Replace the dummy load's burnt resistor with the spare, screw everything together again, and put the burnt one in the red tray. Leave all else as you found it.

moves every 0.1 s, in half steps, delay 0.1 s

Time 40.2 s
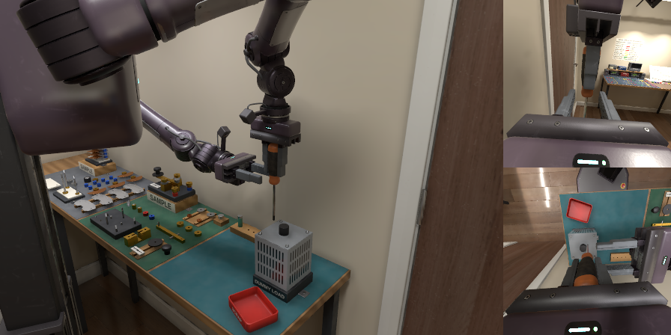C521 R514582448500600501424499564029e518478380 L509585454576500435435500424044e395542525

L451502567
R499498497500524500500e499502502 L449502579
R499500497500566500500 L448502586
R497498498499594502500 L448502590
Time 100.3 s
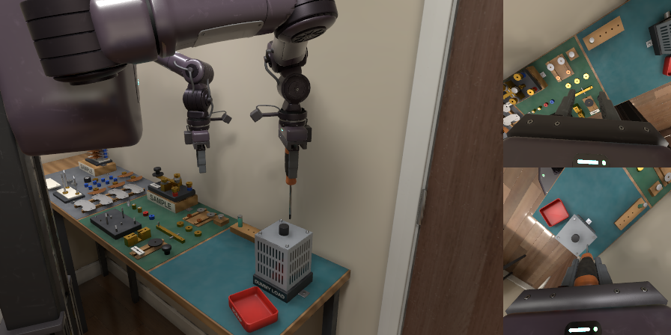C521 R527587458500600501509499600029e519492388 L462603512500600500524500403044e400503539

R523498474500608500500e507508488
R521498475500608500500e505498487
R520500477500608500500e504500489
R518498480500608500500e503500490
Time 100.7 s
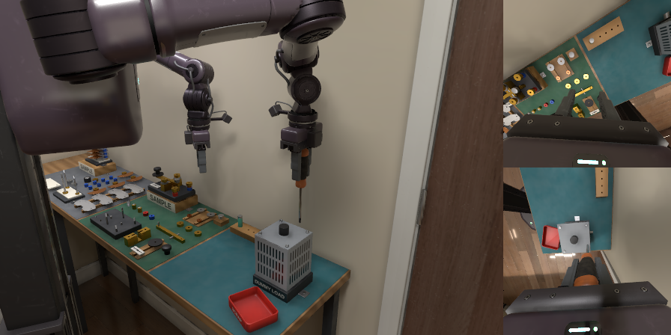C521 R532587453500600500580499560029e521492384 L462603512500600500524500403044e400502539

R517498482500608500500e503508495
R512500486500608500500e502506497
R509504489502608501500e501504498
R507506492502606501500e500504500
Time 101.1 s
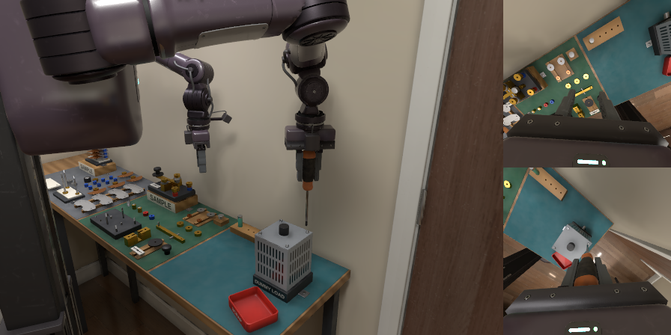C521 R536588451500600500598500481029e521493381 L462603512500600500524500403044e400502539

R502508497500606500500e498506508
R499506497500608500500e499510506
R499506497500600500500
R500504496500562500500
